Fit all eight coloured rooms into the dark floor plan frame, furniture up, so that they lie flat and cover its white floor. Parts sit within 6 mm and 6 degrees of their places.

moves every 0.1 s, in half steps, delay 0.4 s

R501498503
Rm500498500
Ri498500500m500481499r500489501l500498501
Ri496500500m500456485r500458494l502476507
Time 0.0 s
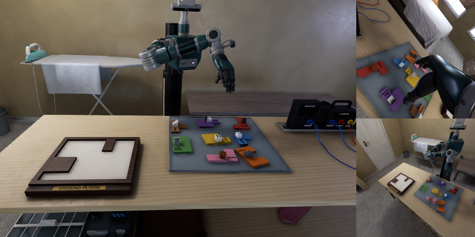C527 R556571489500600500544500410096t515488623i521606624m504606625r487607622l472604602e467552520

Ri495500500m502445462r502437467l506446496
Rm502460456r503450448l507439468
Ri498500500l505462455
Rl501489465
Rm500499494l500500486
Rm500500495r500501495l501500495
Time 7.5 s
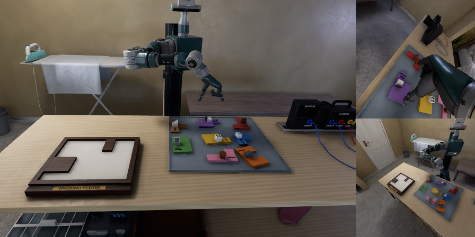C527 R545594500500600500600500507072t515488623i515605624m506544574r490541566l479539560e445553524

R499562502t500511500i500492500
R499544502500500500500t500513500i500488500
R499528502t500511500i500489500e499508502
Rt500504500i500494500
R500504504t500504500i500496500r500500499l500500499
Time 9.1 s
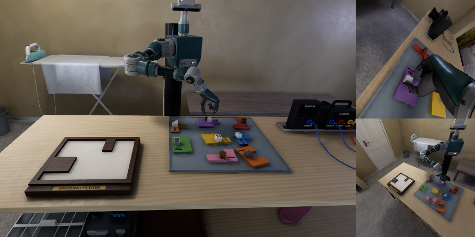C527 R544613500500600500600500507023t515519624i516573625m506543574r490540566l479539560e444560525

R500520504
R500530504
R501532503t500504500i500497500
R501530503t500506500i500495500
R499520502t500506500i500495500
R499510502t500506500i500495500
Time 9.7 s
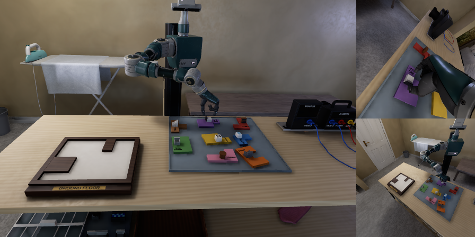C527 R544615500500600500600500507025t515519625i515575625m506543574r490541566l479539560e444561525

R499506502t500505500i500495500
R501502503t500505500i500495500
Rt500504499i500497499
Rt500510497i501491497m500500498r500500498l500500498
Rt501516495i502485496m500500497r500500497l501500497
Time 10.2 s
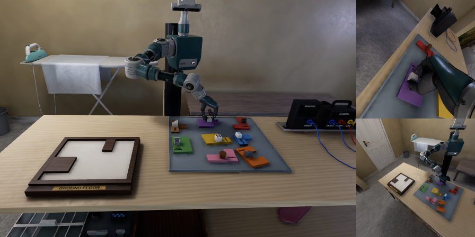C527 R544621500500600500600500507015t515526625i515569626m506543574r490541566l479539560e445564525

Rt501517495i502483495
Rm500500497r500500497l501501497
Rm500500497r500500497
R501490503m500500497l500500498
R501476503t502517495m500500497r500500497l500500498
R496456499500502500500
R488440493500506500500m500500497r500500497l500501498e487472501
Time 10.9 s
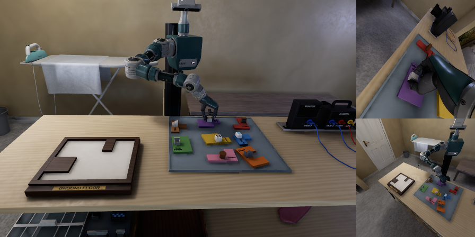C527 R544621500500600500600500507012t515528624i515568625m506543571r490540563l479539557e445564526

R470436478500516500500e472466507
R445444458499528502500t501517495m500500497r499501498l500501498e459466512
R426462442499536502500
R419476437499540502500
R419490437499542504500i503483495m500501499r500501499l500501499
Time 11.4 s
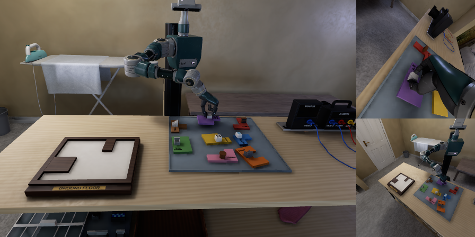C527 R543614499500600500600500505012t515528624i515568625m506544567r491540559l479540553e443561526

R419496437499542504500
R419498437497542503500
R419500437497542501500r500501499e467488520
R419500437499542502500e475488516
R420498436499540504500
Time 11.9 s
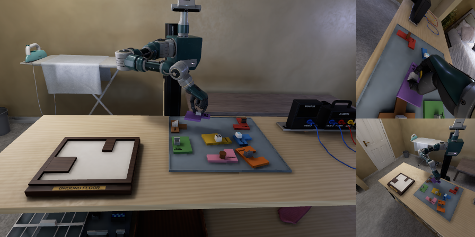C527 R526605485499600500597501476012t515528624i515568625m506544563r490541557l478541551e432556530

R419498437499540504500
R419498437499542504500
R419498437499542502500
R419498437500542504500
R417498437500542504500
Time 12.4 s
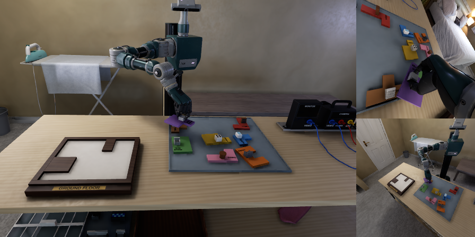C527 R505605469497600500582503443013t515528624i515568625m506544563r490543556l478542551e424554535

R420498436499542504500
R420498436499540502500e512492490
R419498437501540503500
R419498437501542503500
R421504438500542504500
